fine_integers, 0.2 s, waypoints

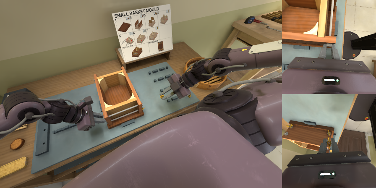R 292 -311 174, 30 55 -78, -95 14 -27, 15. L 382 7 129, -10 -49 -87, -98 19 0, 16. Base. Head -35 56. Camera 112 -42 639, 46 -32 -83, -57 -82 0
29215,-31061,17433,-17073,18023,2705,1485,38194,658,12856,17182,-20822,4606,1613,0,0,0,-6078,9751

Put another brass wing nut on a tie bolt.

31071,-26405,16226,-15915,15390,3028,0,38210,596,12895,17171,-20818,4661,0,9,4,3,-6048,9751
